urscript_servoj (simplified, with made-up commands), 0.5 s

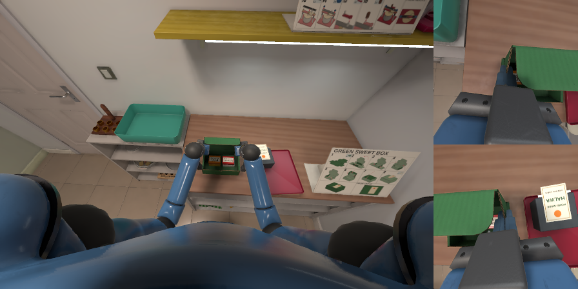R joints -16 0 112 -6 -78 8, 542 -110 1029, 58 5 -81, 12 -99 2, 6. L joints -17 0 113 -7 -77 10, 541 106 1031, 59 -4 -81, -10 -99 -2, 2. Torso joints 821. Base. Camera 100 4 1735, 55 3 -83, 5 -100 0
right: servoj([-0.2749, 0.0062, 1.9586, -0.1086, -1.3547, 0.1377])
right: rq_move(240)
left: servoj([-0.2921, 0.0004, 1.9664, -0.1307, -1.3472, 0.1726])
left: rq_move(249)
set_torso([0.821])
set_base([0.000, 0.000, 0.0000])

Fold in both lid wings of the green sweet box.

right: servoj([-0.4054, -0.1021, 1.9615, -0.3500, -1.1513, 0.4964])
right: rq_move(246)
left: servoj([-0.4214, -0.1051, 1.9585, -0.3735, -1.1464, 0.5247])
left: rq_move(246)
set_base([0.000, 0.000, -0.0003])
